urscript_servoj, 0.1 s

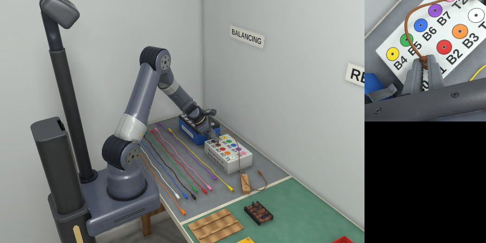R joints -24 44 96 -61 33 107, 562 106 110, 51 -30 -81, -53 -85 -2, 10. Torso joints 550. Base. Camera -210 -995 966, 41 77 -49, 87 -49 -4
servoj([-0.4171, 0.7644, 1.6739, -1.0726, 0.5762, 1.8731])
rq_move(231)
set_torso([0.550])
set_base([0.000, 0.000, 0.0000])

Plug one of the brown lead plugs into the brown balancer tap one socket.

servoj([-0.4131, 0.7725, 1.6723, -1.0626, 0.5683, 1.8637])
rq_move(255)
set_base([0.000, 0.000, -0.0003])
